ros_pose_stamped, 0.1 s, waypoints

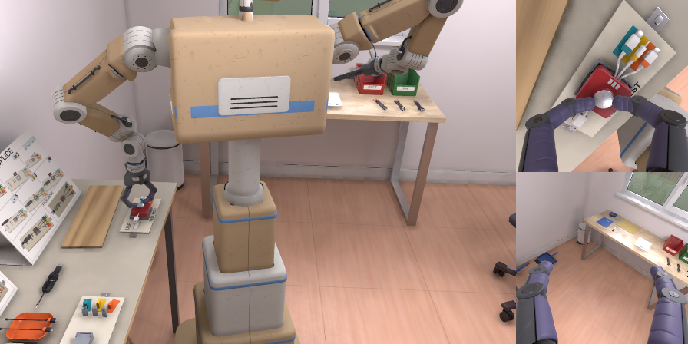R 270 -442 469, 88 23 -41, 34 -92 21, 126, tips 0 -74 146, 0 74 147. L 178 335 45, -1 1 -100, 44 -90 -1, 20, tips 0 20 131, 0 -16 131. Base. Camera -1309 254 1001, 85 -19 -49, -21 -98 3
right_pose: {position: {x: 0.2701, y: -0.4423, z: 0.4686}, orientation: {x: -0.814, y: -0.202, z: -0.545, w: 0.008}}
right_gripper: {position: 0.1261}
right_thumb: {thumb_x: 0.0000, thumb_y: -0.0744, thumb_z: 0.1461}
right_index: {index_x: 0.0000, index_y: 0.0736, index_z: 0.1467}
left_pose: {position: {x: 0.1775, y: 0.3346, z: 0.0454}, orientation: {x: -0.975, y: -0.223, z: 0.003, w: 0.004}}
left_gripper: {position: 0.0197}
left_thumb: {thumb_x: 0.0000, thumb_y: 0.0204, thumb_z: 0.1308}
left_index: {index_x: 0.0000, index_y: -0.0158, index_z: 0.1312}
base: {forward: 0.0000, left: 0.0000, turn_left: 0.000}

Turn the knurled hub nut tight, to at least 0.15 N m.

right_pose: {position: {x: 0.2696, y: -0.4431, z: 0.4685}, orientation: {x: -0.814, y: -0.202, z: -0.545, w: 0.008}}
left_pose: {position: {x: 0.1775, y: 0.3342, z: 0.0461}, orientation: {x: -0.977, y: -0.215, z: 0.003, w: 0.004}}
left_gripper: {position: 0.0059}
left_thumb: {thumb_x: 0.0000, thumb_y: 0.0164, thumb_z: 0.1288}
left_index: {index_x: 0.0000, index_y: -0.0088, index_z: 0.1282}
base: {forward: 0.0000, left: 0.0000, turn_left: -0.001}
